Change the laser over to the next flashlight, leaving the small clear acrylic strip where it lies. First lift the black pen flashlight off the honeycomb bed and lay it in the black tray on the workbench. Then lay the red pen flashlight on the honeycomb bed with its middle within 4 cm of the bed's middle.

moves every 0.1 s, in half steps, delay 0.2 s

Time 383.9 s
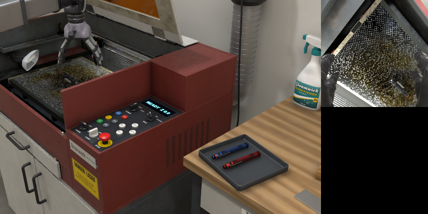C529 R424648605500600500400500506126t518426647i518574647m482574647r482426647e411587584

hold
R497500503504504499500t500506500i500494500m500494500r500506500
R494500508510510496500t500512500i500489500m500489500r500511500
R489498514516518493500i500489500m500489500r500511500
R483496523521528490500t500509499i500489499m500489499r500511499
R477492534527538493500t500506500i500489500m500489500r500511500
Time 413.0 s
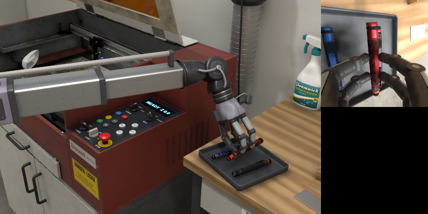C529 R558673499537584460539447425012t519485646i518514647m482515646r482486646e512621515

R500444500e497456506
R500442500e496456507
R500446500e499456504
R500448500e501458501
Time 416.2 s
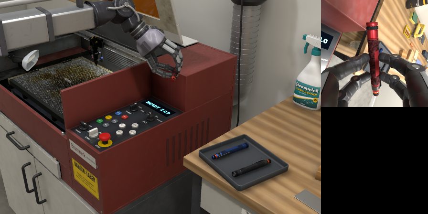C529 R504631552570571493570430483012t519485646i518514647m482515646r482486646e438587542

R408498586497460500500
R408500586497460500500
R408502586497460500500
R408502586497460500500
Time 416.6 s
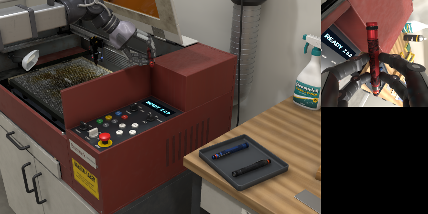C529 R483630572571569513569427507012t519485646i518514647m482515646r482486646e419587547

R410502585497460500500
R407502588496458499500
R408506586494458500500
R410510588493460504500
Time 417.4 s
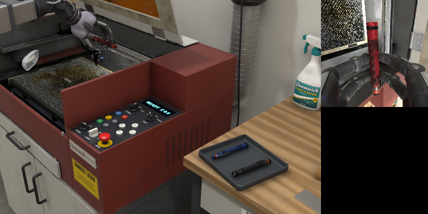C529 R442633611551574544553433552012t519485646i518514647m482515646r482486646e397587565

R412526588482460510500
R419514581489462506500
R432506565494468503500
R445502552499476501500
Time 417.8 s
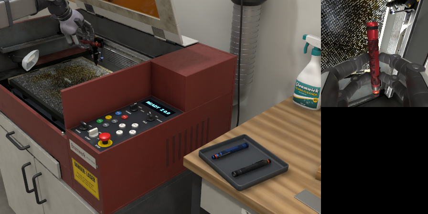C529 R422639631530584545538446575012t519485646i518514647m482515646r482486646e391587583

R462500538500482500500
R475500525500488500500
R489500511500494500500
hold
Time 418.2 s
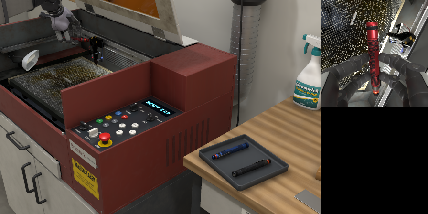C529 R411639642522585548525447581012t519485646i518514647m482515646r482486646e387587590

hold
hold
R500502500
R500512500e501512499
R500524500e501524499
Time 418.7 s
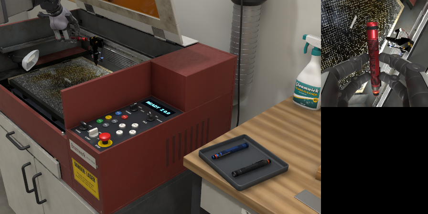C529 R410640643521585549524447582012t519485646i518514647m482515646r482486646e387587590

R500536500e500536500
R500546500e503542503
R500556500e504544507
R500556500e504544507
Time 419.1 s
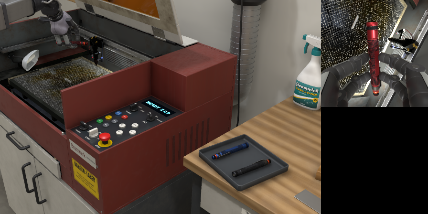C529 R410647643521585548524448582012t519485646i518514647m482515646r482486646e387595590

R500552500e503544503
R500554500e501544501
R500550500e501542501
R500552500e501542501
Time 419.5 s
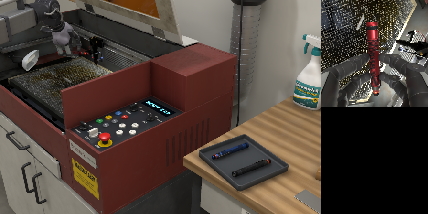C529 R410657643521586547524449582012t519485646i518514647m482515646r482486646e387605591

R501552499e500544500
R500552500e500544500
R500550500e500542500
R500550500e500544500
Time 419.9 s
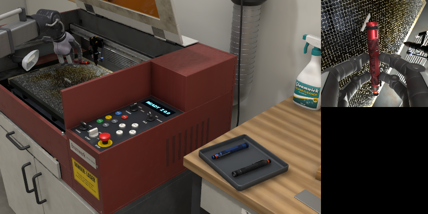C529 R410667643521586547524449582012t519485646i518514647m482515646r482486646e387615591

R500552500e500544500
R500550500e500542500
R500544500e499544496
R500532500e497536494
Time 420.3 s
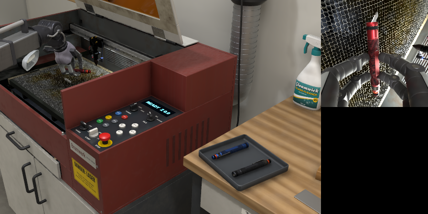C529 R410677643521586547524449582012t519485646i518514647m482515646r482486646e387625591

R500516500e499518496
R500502500
hold
hold
